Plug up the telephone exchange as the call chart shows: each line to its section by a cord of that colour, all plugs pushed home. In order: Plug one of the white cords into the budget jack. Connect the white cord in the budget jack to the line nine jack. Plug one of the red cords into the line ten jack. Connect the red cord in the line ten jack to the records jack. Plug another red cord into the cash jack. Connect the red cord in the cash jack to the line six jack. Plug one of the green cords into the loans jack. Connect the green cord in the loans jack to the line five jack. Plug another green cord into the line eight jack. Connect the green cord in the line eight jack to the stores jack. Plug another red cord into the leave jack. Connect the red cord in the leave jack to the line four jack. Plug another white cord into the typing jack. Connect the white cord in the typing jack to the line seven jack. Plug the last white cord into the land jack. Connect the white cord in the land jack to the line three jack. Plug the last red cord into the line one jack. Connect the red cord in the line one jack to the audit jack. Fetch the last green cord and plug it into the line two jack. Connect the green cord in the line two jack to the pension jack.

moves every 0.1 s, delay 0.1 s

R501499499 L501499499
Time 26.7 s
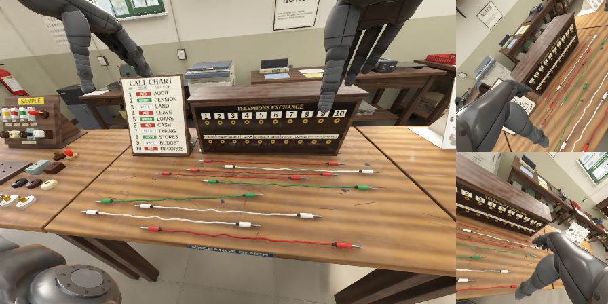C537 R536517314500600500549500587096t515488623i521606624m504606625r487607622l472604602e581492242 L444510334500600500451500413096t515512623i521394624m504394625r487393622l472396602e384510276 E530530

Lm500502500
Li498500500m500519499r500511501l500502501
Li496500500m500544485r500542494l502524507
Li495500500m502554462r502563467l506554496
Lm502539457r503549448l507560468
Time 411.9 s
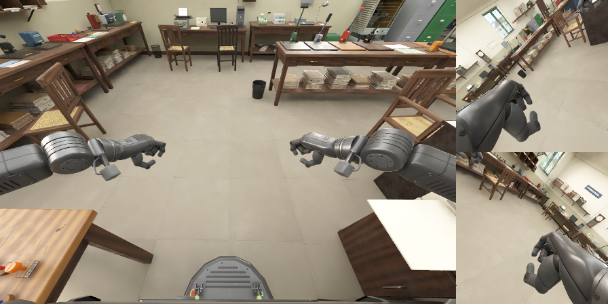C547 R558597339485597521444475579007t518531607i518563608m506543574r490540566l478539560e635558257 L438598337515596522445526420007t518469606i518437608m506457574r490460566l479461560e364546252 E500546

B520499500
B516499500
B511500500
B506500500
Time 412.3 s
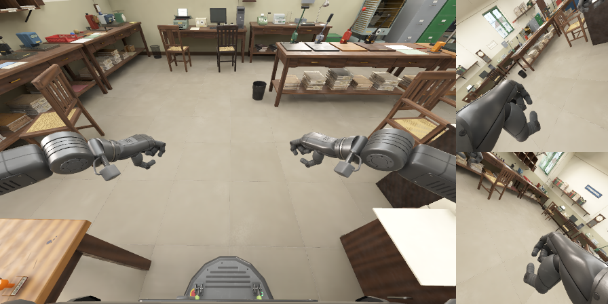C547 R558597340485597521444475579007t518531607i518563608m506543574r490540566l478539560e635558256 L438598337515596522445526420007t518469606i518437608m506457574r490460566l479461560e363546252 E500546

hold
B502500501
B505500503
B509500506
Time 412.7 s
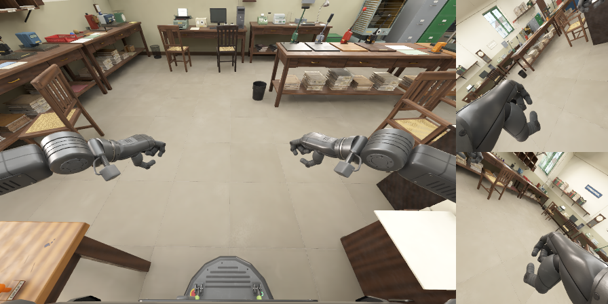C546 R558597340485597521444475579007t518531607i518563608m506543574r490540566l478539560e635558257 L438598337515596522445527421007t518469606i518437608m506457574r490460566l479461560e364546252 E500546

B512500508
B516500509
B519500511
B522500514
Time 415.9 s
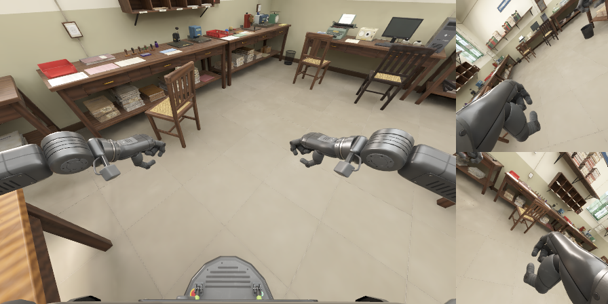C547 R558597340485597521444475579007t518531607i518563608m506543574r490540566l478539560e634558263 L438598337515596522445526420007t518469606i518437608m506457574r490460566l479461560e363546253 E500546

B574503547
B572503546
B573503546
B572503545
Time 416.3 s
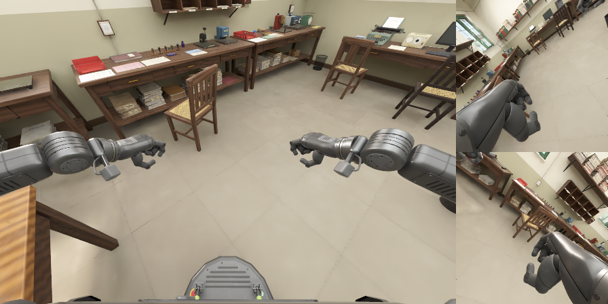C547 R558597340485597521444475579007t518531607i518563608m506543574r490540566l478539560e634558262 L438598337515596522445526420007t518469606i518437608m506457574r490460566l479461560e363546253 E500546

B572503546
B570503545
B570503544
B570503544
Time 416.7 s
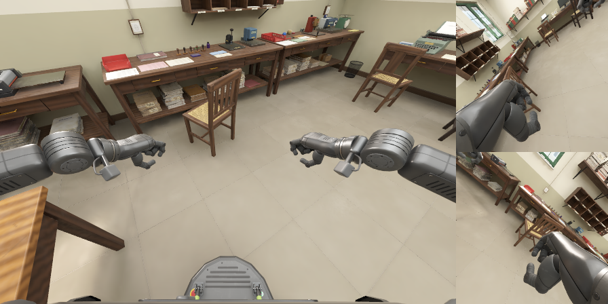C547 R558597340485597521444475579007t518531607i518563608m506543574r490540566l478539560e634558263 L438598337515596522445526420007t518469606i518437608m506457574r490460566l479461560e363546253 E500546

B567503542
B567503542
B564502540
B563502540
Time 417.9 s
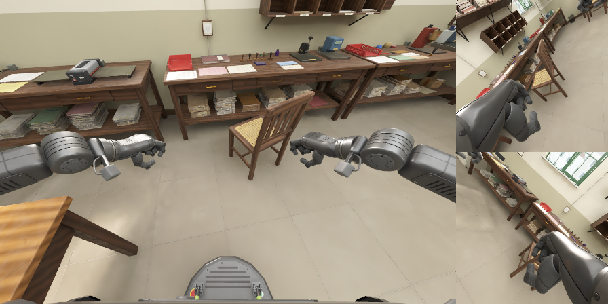C547 R558597340485597521444475579007t518531607i518563608m506543574r490540566l478539560e635558260 L438598337515596522445526420007t518469606i518437608m506457574r490460566l479461560e363546252 E500546

B544501527
B541501526
B537501524
B535501522
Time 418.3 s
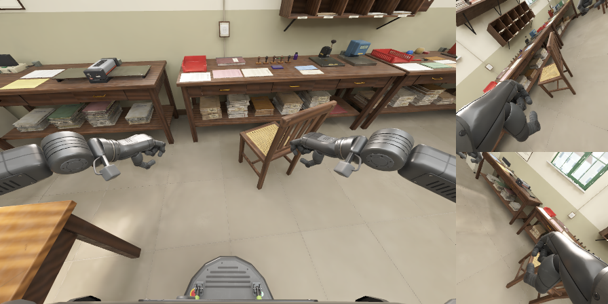C547 R558597339485597520444475579007t518531607i518563608m506543574r490540566l478539560e635558259 L438598337515596522445526420007t518469606i518437608m506457574r490460566l479461560e363546252 E500546

B532501520
B528501518
B525500516
B523500514
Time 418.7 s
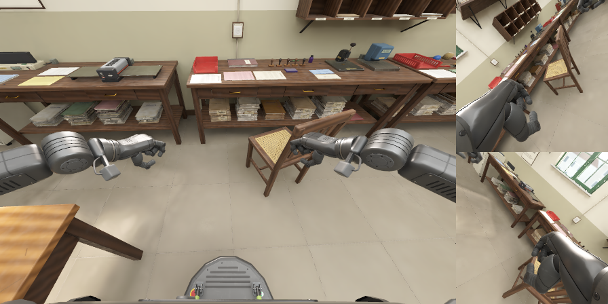C547 R558597340485597521444475579007t518531607i518563608m506543574r490540566l478539560e635558258 L438598337515596522445526420007t518469606i518437608m506457574r490460566l479461560e364546252 E500546

B520500512
B516500510
B513500508
B509500506
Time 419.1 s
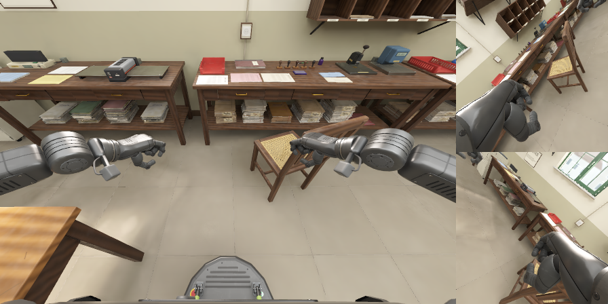C547 R558597340485597521444475579007t518531607i518563608m506543574r490540566l478539560e635558257 L438598337515596522445526420007t518469606i518437608m506457574r490460566l479461560e363546251 E500546

B506500504
hold
hold
hold
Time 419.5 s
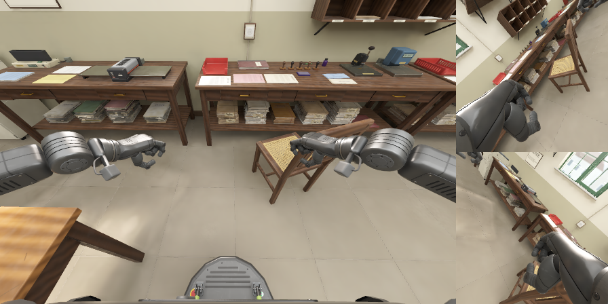C547 R558597340485597521444475579007t518531607i518563608m506543574r490540566l478539560e635558256 L438598337515596522445526420007t518469606i518437608m506457574r490460566l479461560e364546251 E500546

hold
B502500502
B506500504
B510500506
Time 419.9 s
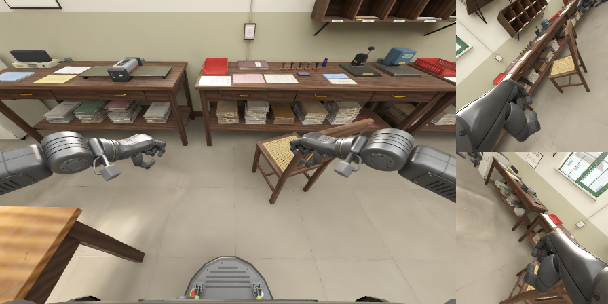C546 R558597340485597521444474579007t518531607i518563608m506543574r490540566l478539560e635558258 L438598337515596522445527421007t518469606i518437608m506457574r490460566l479461560e363546252 E500546

B513500508
B516500510
B519500512
B522500515
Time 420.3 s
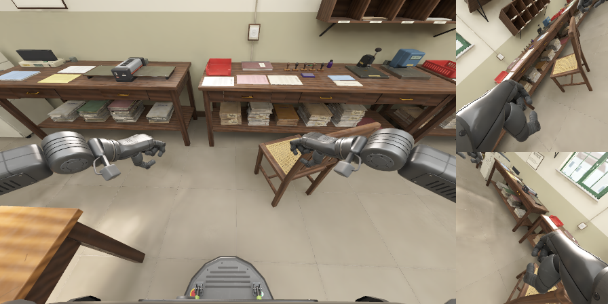C547 R558597340485597521444475579007t518531607i518563608m506543574r490540566l478539560e635558258 L438598337515596522445527420007t518469606i518437608m506457574r490460566l479461560e363546252 E500546

B525500517
B528500519
B532500520
B535500523
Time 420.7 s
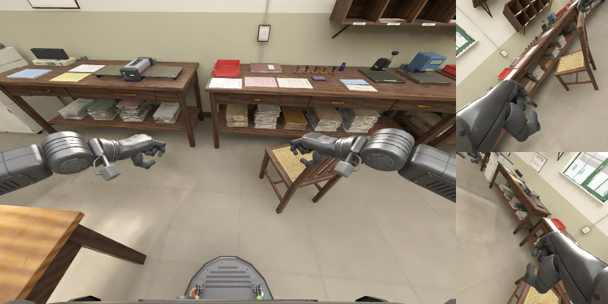C547 R558597340485597521444475579007t518531607i518563608m506543574r490540566l478539560e635558260 L438598337515596522445527420007t518469606i518437608m506457574r490460566l479461560e363546253 E500546

B538500525
B541500527
B543500528
B547500531
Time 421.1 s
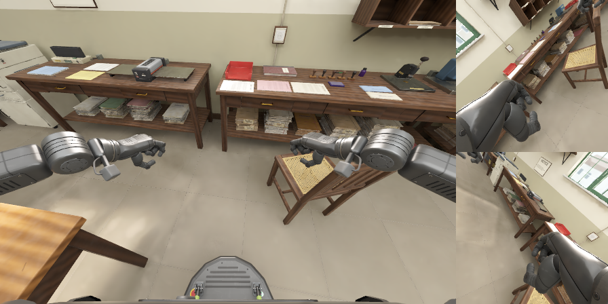C546 R558597340485597521444475579007t518531607i518563608m506543574r490540566l478539560e635558261 L438598337515596522445527420007t518469606i518437608m506457574r490460566l479461560e363546253 E500546

B548501532
B552501534
B554501535
B555501536
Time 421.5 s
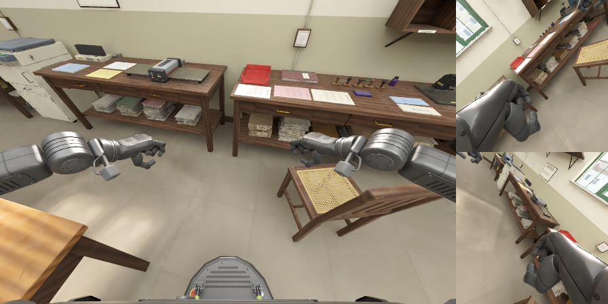C546 R558597340485597521444474579007t518531607i518563608m506543574r490540566l478539560e635558261 L438598337515596522445527420007t518469606i518437608m506457574r490460566l479461560e363546253 E500546

B558501538
B561501540
B563501541
B564501542
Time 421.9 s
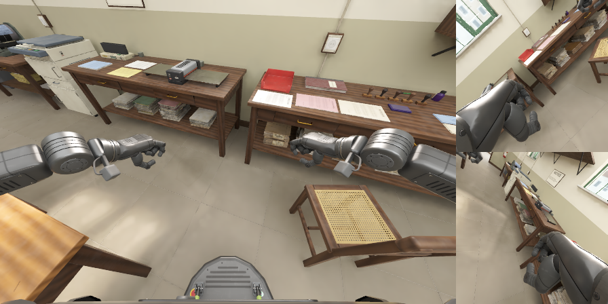C546 R558597340485597521444474579007t518531607i518563608m506543574r490540566l478539560e635558263 L438598337515596522445527421007t518469606i518437608m506457574r490460566l479461560e363546254 E500546

B565501543
B567502544
B568502545
B569501545
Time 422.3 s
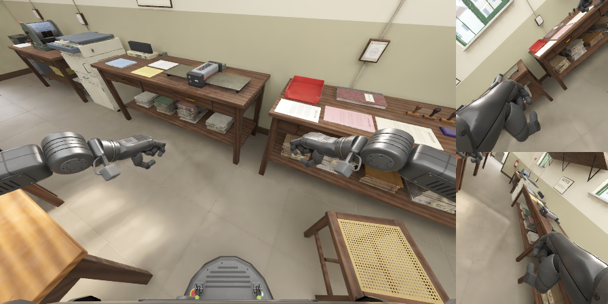C547 R558597340485597521444475579007t518531607i518563608m506543574r490540566l478539560e634558262 L438598337515596522445526420007t518469606i518437608m506457574r490460566l479461560e363546253 E500546

B571501546
B570502546
B572502548
B572502548
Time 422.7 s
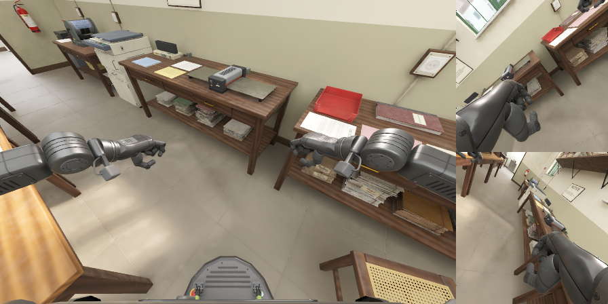C547 R558597340485597521444475579007t518531607i518563608m506543574r490540566l478539560e634558262 L438598337515596522445526420007t518469606i518437608m506457574r490460566l479461560e363546253 E500546

B574502549
B573502548
B574502548
B573502548
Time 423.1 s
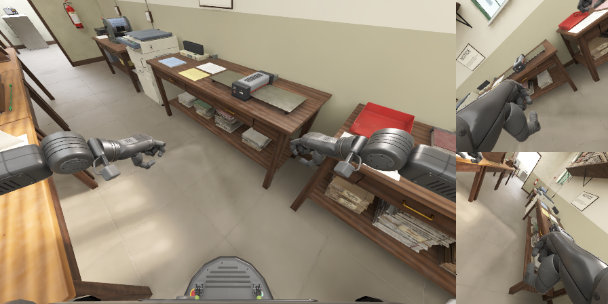C547 R558597340485597521444475579007t518531607i518563608m506543574r490540566l478539560e634558263 L438598337515596522445526420007t518469606i518437608m506457574r490460566l479461560e363546253 E500546

B573502548
B573502548
B572502547
B571502547
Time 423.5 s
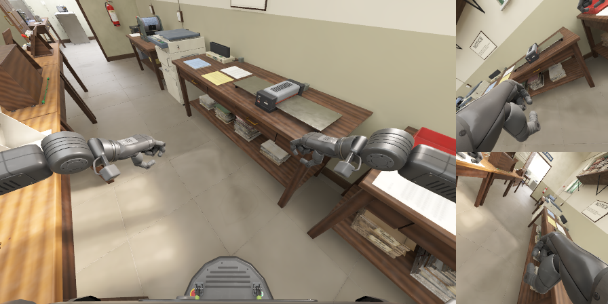C547 R558597340485597521444475579007t518531607i518563608m506543574r490540566l478539560e634558263 L438598337515596522445526420007t518469606i518437608m506457574r490460566l479461560e363546253 E500546

B571501546
B571501546
B569502546
B566502544
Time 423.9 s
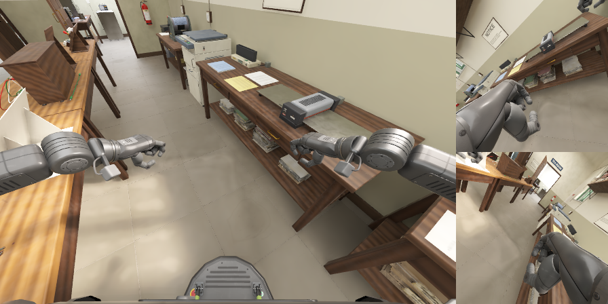C547 R558597340485597521444475579007t518531607i518563608m506543574r490540566l478539560e634558262 L438598337515596522445526420007t518469606i518437608m506457574r490460566l479461560e363546253 E500546

B565501543
B564501542
B563501541
B560501539
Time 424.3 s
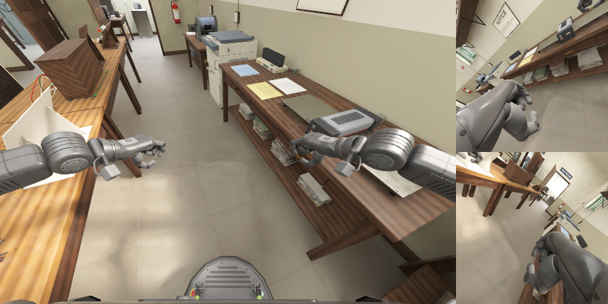C547 R558597340485597521444475579007t518531607i518563608m506543574r490540566l478539560e635558261 L438598337515596522445526420007t518469606i518437608m506457574r490460566l479461560e363546253 E500546

B559501539
B556501537
B554501535
B552501534
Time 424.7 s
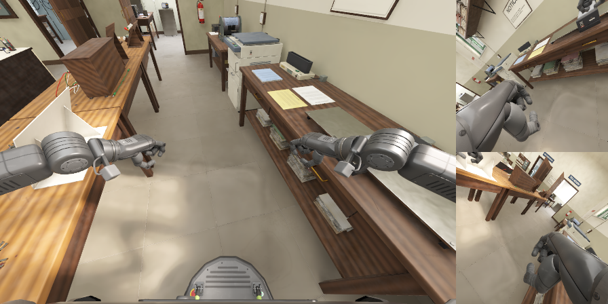C547 R558597340485597521444475579007t518531607i518563608m506543574r490540566l478539560e635558261 L438598337515596522445526420007t518469606i518437608m506457574r490460566l479461560e363546252 E500546

B550501533
B548500532
B544500529
B542500527
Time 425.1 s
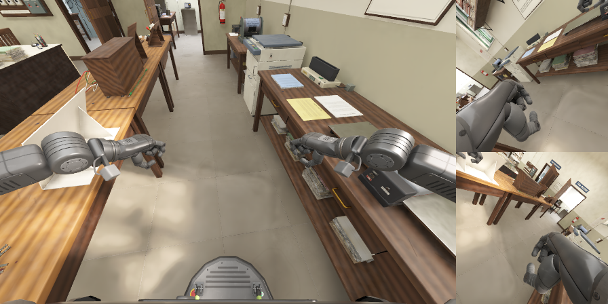C547 R558597340485597521444475579007t518531607i518563608m506543574r490540566l478539560e635558260 L438598337515596522445526420007t518469606i518437608m506457574r490460566l479461560e363546252 E500546

B539501525
B536500524
B532500521
B530500519
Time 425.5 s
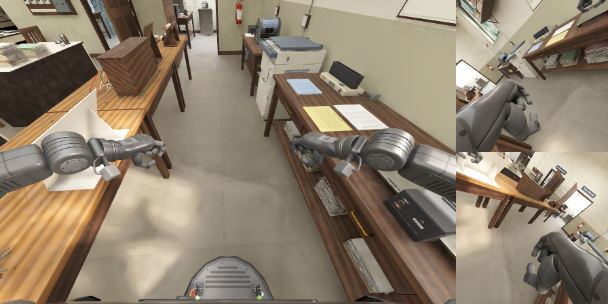C547 R558597340485597521444475579007t518531607i518563608m506543574r490540566l478539560e635558259 L438598337515596522445526420007t518469606i518437608m506457574r490460566l479461560e364546252 E500546

B526500517
B523500516
B519500513
B517500511
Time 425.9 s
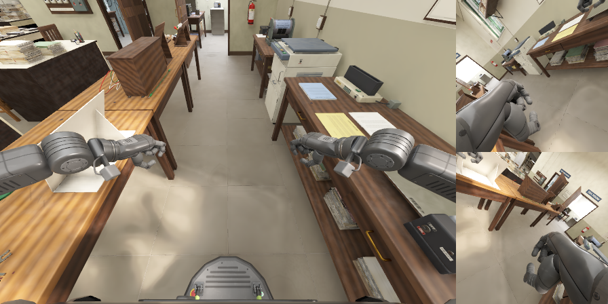C547 R558597340485597521444475579007t518531607i518563608m506543574r490540566l478539560e635558257 L438598337515596522445526420007t518469606i518437608m506457574r490460566l479461560e363546252 E500546

B513500509
B510500506
B506500504
B503500502
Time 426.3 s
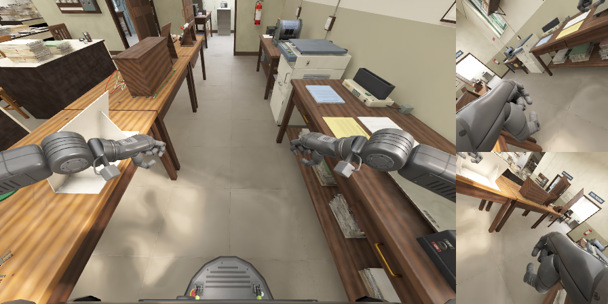C547 R558597340485597521444475579007t518531607i518563608m506543574r490540566l478539560e635558256 L438598337515596522445526420007t518469606i518437608m506457574r490460566l479461560e364546251 E500546

B503500501
B507500500
B513500500
B520500500
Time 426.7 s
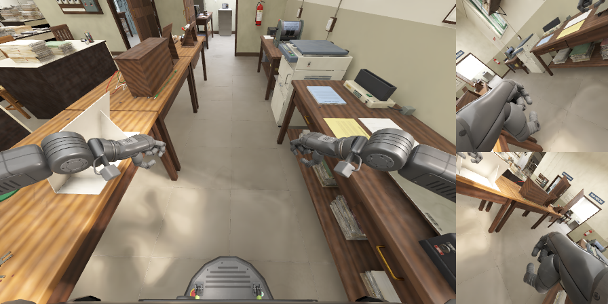C546 R558597340485597521444474579007t518531607i518563608m506543574r490540566l478539560e635558258 L438598337515596522445527421007t518469606i518437608m506457574r490460566l479461560e364546254 E500546

B527500500
B533500500
B538500500
B543500500
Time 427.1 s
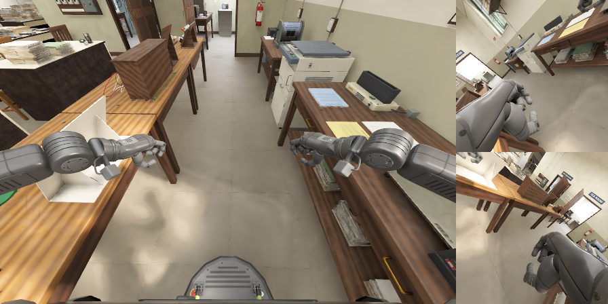C547 R558597340485597521444475579007t518531607i518563608m506543574r490540566l478539560e635558259 L438598337515596522445526420007t518469606i518437608m506457574r490460566l479461560e364546255 E500546

B548500499
B552500499
B557500500
B560500500
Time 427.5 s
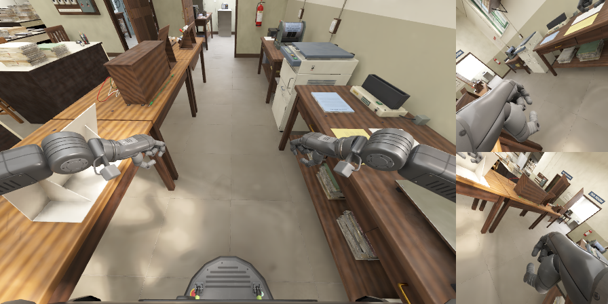C546 R558597340485597521444474579007t518531607i518563608m506543574r490540566l478539560e635558260 L438598337515596522446527420007t518469606i518437608m506457574r490460566l479461560e364546256 E500546

B564500500
B566500500
B567500500
B570500500
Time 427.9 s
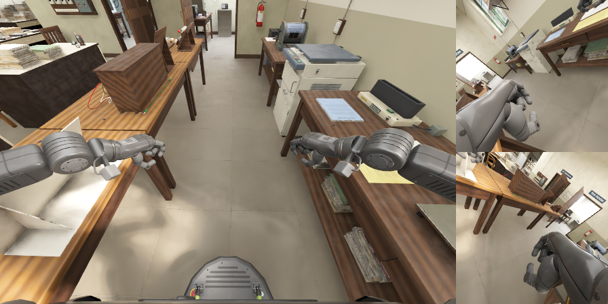C547 R558597340485597521444475579007t518531607i518563608m506543574r490540566l478539560e635558260 L438598337515596522445526420007t518469606i518437608m506457574r490460566l479461560e364546255 E500546

B570500500
B571499500
B569499499
B568500499
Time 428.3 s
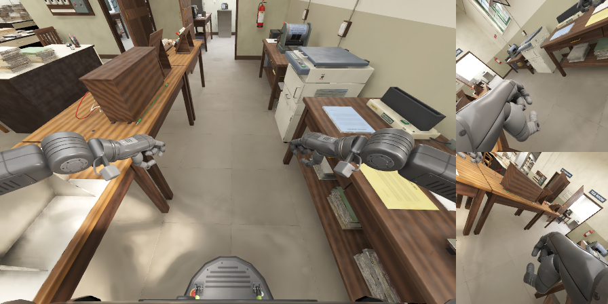C547 R558597340485597521444475579007t518531607i518563608m506543574r490540566l478539560e635558260 L438598337515596522446527420007t518469606i518437608m506457574r490460566l479461560e364546255 E500546

B566500500
B564500500
B561500500
B557500500
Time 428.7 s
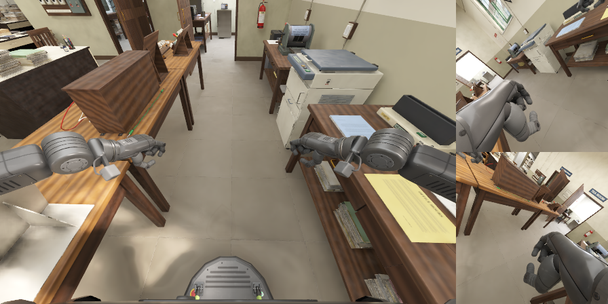C547 R558597340485597521444475579007t518531607i518563608m506543574r490540566l478539560e635558259 L438598337515596522445526420007t518469606i518437608m506457574r490460566l479461560e364546255 E500546

B553500500
B550500500
B545500500
B541500500
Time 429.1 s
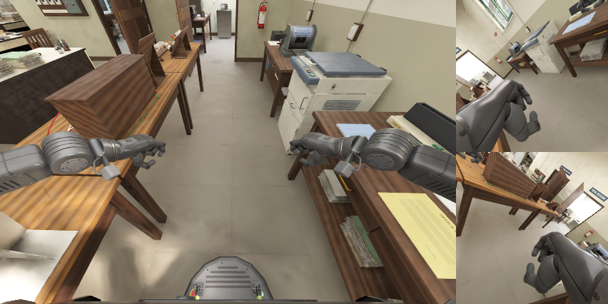C547 R558597339485597520444475579007t518531607i518563608m506543574r490540566l478539560e635558258 L438598337515596522445526420007t518469606i518437608m506457574r490460566l479461560e364546253 E500546

B535500500
B528500500
B522500500
B516500500
